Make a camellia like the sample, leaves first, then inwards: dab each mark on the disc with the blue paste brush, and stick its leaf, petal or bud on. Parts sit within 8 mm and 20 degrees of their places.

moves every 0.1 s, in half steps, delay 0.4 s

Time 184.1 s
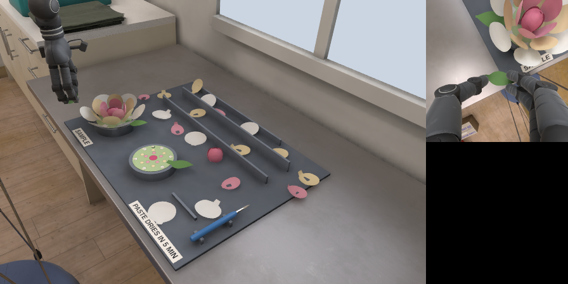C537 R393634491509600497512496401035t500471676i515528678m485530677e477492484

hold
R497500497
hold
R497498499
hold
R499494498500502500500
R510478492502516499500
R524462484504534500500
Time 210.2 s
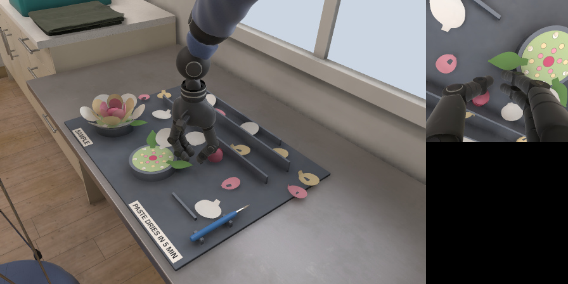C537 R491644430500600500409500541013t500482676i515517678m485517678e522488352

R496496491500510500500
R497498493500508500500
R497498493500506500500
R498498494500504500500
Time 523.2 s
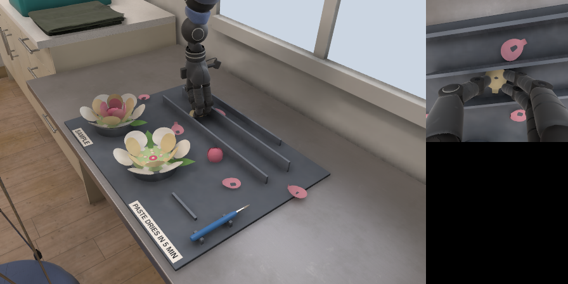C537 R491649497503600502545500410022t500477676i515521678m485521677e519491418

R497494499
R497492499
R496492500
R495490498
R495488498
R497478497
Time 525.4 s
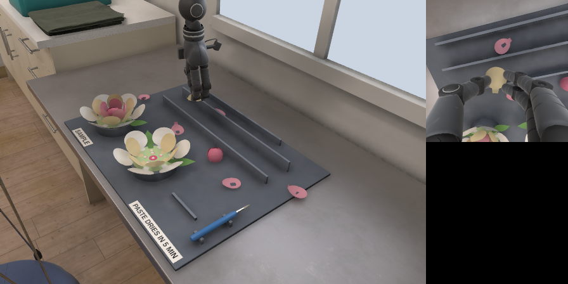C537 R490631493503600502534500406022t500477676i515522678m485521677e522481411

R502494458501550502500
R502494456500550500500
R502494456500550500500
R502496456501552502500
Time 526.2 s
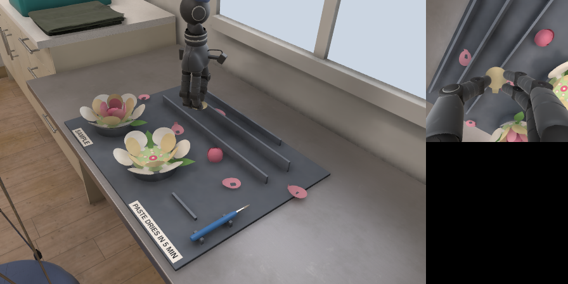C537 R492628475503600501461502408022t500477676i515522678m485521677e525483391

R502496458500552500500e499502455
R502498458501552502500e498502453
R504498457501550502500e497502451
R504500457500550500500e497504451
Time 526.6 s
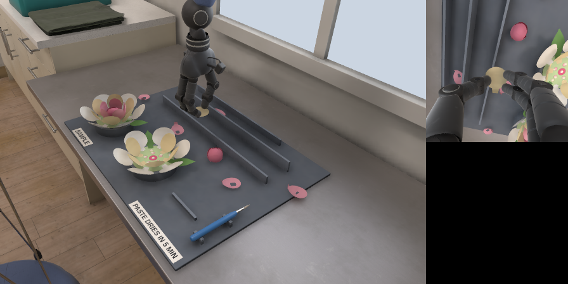C537 R493628466502600501429502429022t500477676i515522678m485521677e525484380

R502500456500552500500e496502454
R502500456501550502500e494500455
R502498458501550502500
R504500457500552500500
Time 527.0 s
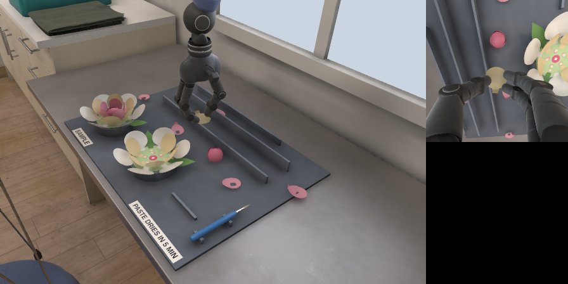C537 R495628457502600501408502461022t500477676i515522678m485521677e525484371

R502500456500552500500
R502500456501550502500
R502500458501550502500
R504502457500550500500
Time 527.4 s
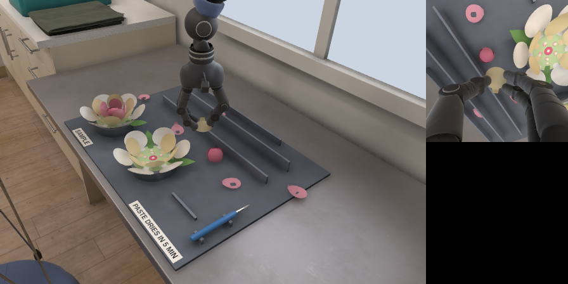C537 R496629448501600501400501498022t500477676i515522678m485521677e524484361

R502502456500552500500e492494458
R502502456500552500500e491494456
R502502458501550502500e489496457
R504504457501550502500e489494457
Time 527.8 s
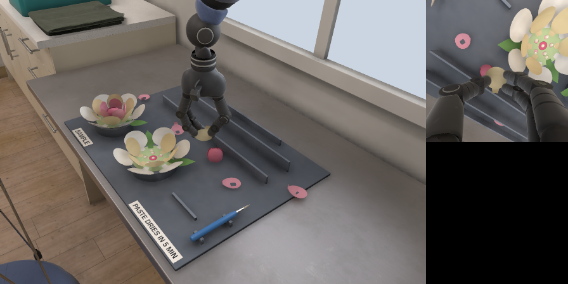C537 R497629439501600501406501535022t500477676i515522678m485521677e522485352

R502504458500550500500
R502502456500552500500
R502502458502552499500
R504504457502552499500
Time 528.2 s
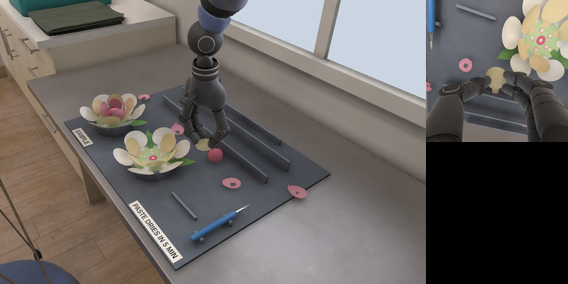C537 R498631429501600500426500567022t500477676i515522678m485521677e520484343

R504506457501550502500
R503508455501550502500
R502508458500550500500
R502508456500552500500
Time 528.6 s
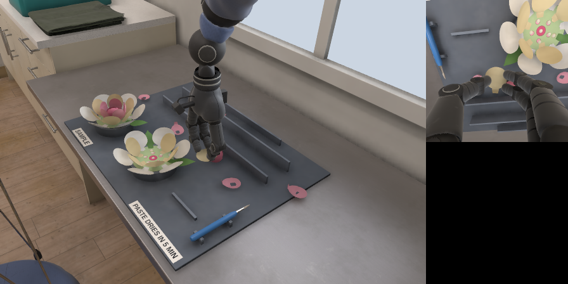C537 R499632420501600501456500590022t500477676i515522678m485521677e518483334

R502508458500552500500
R504510457500550500500
R502512458500548500500
R502516462500546500500
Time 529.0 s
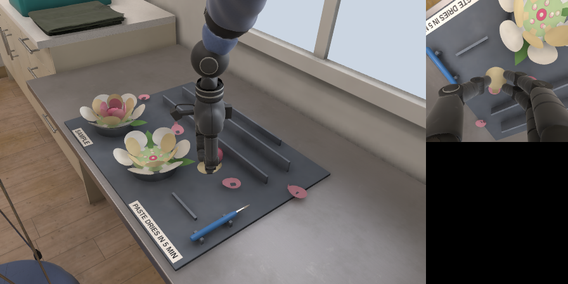C537 R501634412501600500488500599022t500477676i515522678m485521677e515482327

R502518467500540500500
R501516476501528502500
R500514485500518500500
R499510492500508500500
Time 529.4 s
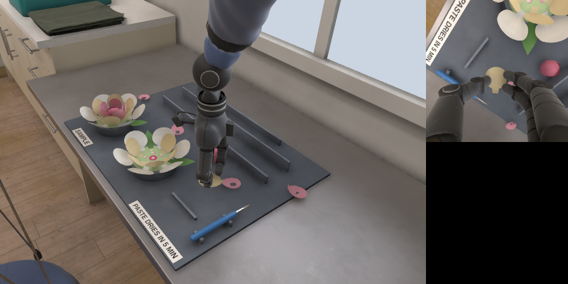C537 R502637403501600500529500596022t500477676i515522678m485521677e512481320

R497504497
hold
hold
hold
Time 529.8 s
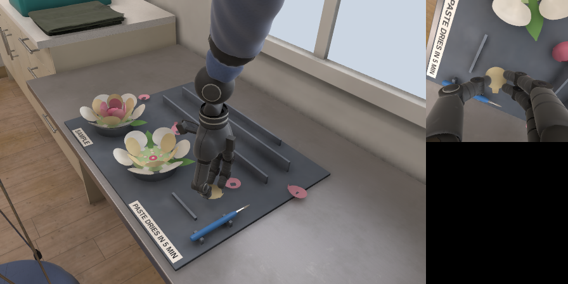C537 R503641398500600500547500588022t500477676i515522678m485521677e511480318

R494510500
R489522500
R491524499e509506518
R495518498
R498512501
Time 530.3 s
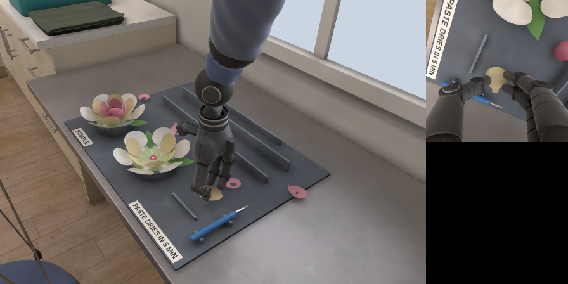C537 R502642398500600500547500588022t500477676i515522678m485521677e511481318

R497508499
R498502501t500501499i500499499m500501500
Rt500496500i500504499m500505500
R497498499t500493501i500506500m500507501
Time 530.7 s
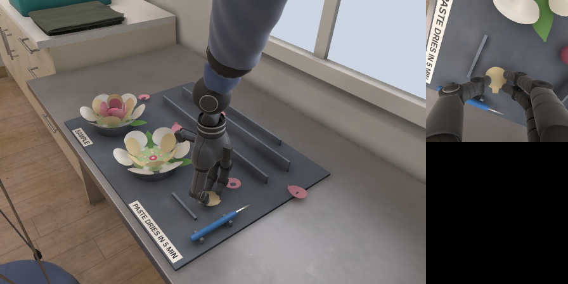C537 R501646398500600500547500588022t500477676i515522678m485521677e513482322

Ri500507501m500507501
hold
Rt500496500i500504500m500504500
Rt500496500i500504500m500504500
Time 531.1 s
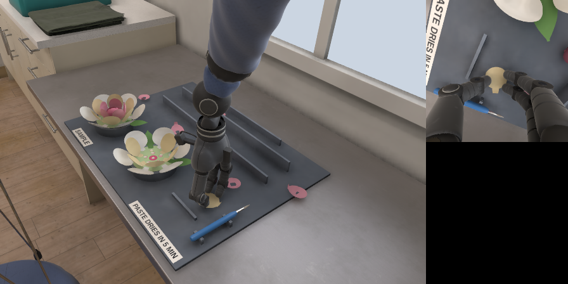C537 R501648398500600500547500588023t500476676i515522678m485522677e513483323

Rm500503500
hold
hold
hold
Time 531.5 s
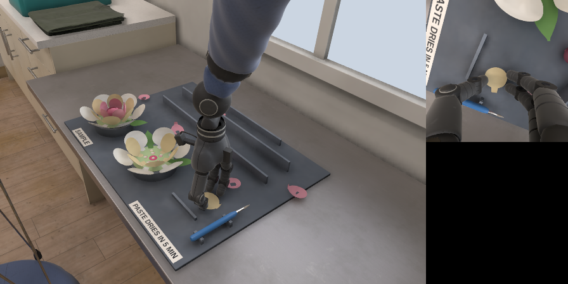C537 R501648398500600500547500588037t500470677i515529678m485529678e513483323

R497486497
R496474495501500497500
R496460495
R496452495500496500500
R497464497501478502500
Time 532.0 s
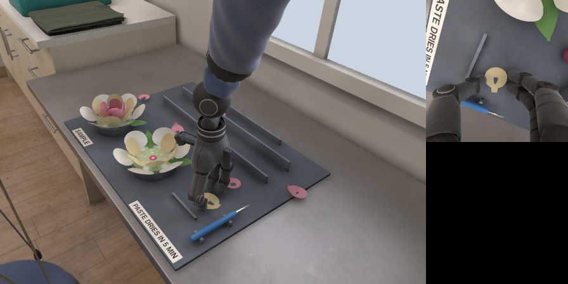C537 R501648398500600500547500588043t500467677i515532678m485532678e513483323

R498482501502458506500t500499500i500501500m500501500
R497492499505442507500
R497494499507434506500
R497496499509432505500
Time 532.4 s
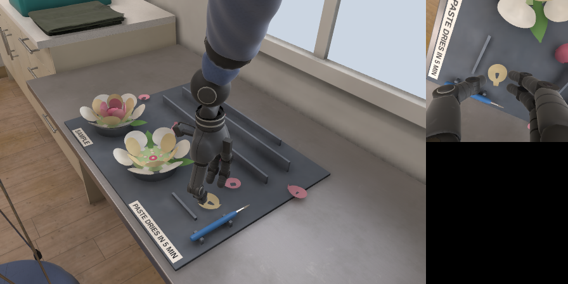C537 R501641397501600500546499589043t500467677i515532678m485532678e511480317

R498494501509432505500t500499500i500501500m500501500
R498494501510430503500
R498496501510430503500t500498500i500502500m500502500
R497498499512430502500t500499500m500501500
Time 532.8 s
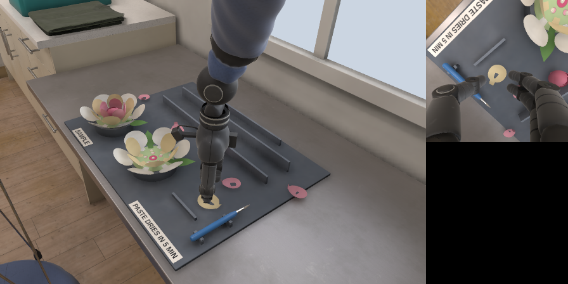C537 R501639397495600504503496600044t500466677i515533678m485533678e509478314

R497498499512432504500
R499496498512438502500
R500496500512446502500t500499500m500501500
R498498501511460500500
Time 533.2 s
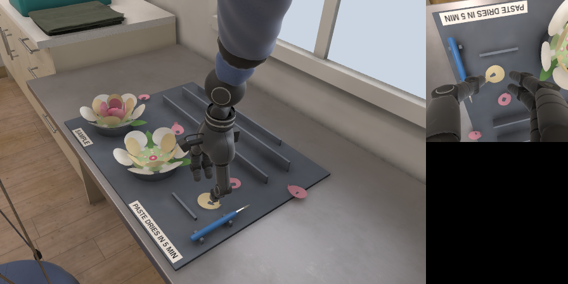C537 R501639397490599507460490591046t500465677i515534678m485534678e508478312

R496498502508472499500
R496498500504484498500
R497498499500492500500
R497498499500498500500
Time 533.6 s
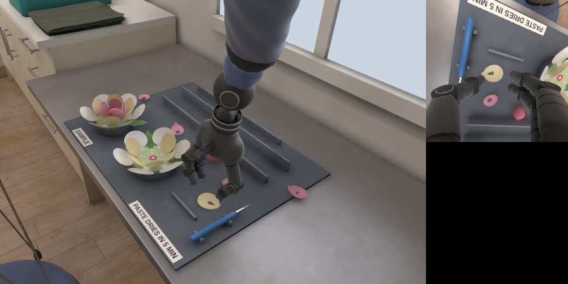C537 R501639397484598510422481559048t500464677i515535678m485534678e508477311

hold
hold
hold
R496506502501500502500
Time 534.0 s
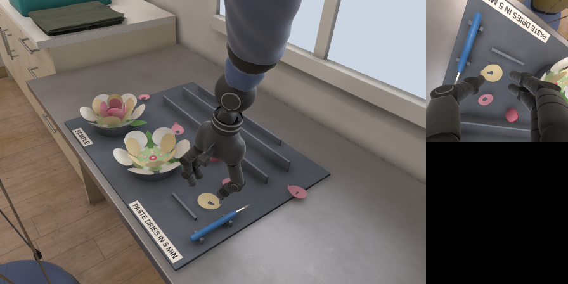C537 R501639397483598511416480550049t500463677i515535678m485535678e508477311

R497516503
R499524503
R500528500
R499522498
R500514496
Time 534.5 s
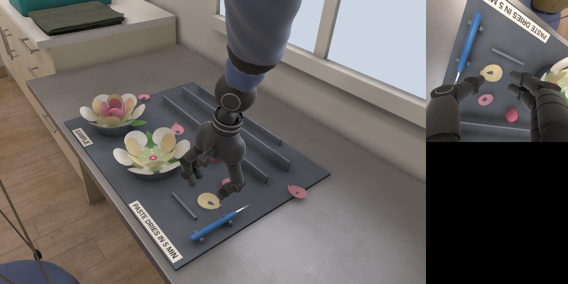C537 R501639397483598511416480550049t500463677i515535678m485535678e508477311

R501508497
R501504497t500501500i500499500m500499500
R503502497t500504499i500497499m500497499
R506500493t500504500i500496500m500496500
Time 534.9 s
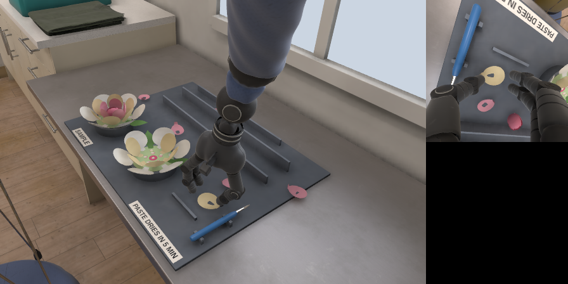C537 R501645397482598511416479550049t500463677i515535678m485535678e510480315

R506500493497500497500t500502500i500498500m500498500
R505500496495500493500t500503500i500498500m500498500
R501502497494500490500t500503499i500497499m500497499e511500515
R501500497493500488500
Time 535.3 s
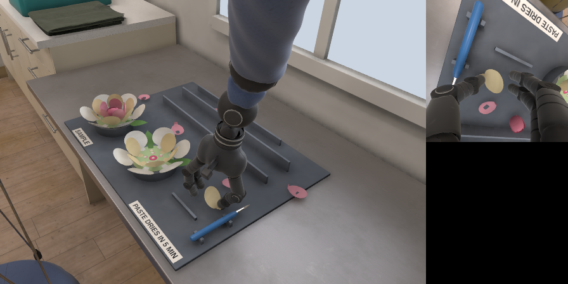C537 R502647397482598511416479550048t500464677i515534678m485535678e510480316

R500494500493500488500m500498500
R498486501494500491500t500501500
R497484497494500491500t500501501i500498501m500499501
R497482499494500491500t500507501i500492501m500492501
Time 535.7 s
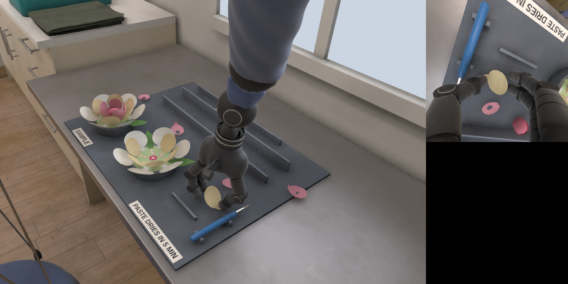C537 R503648396485598509416482551040t500469676i515531678m485532678e510480317

R498484501494500490500t500510501i500489501m500489501
R500484500494500490500t500502499i500498499m500497499
R497484499t500502500i500497500m500497500
R497484499498500496500t500505500i500495500m500494500
